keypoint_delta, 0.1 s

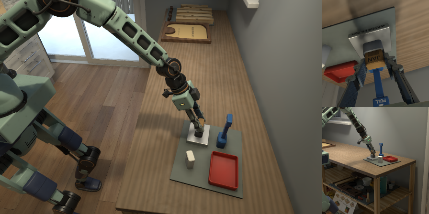R 158 611 507, 48 87 -14, 27 0 96, 43. Camera 707, 0 71 70, 100 1 0

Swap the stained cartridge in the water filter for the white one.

R500497500501500505499500495
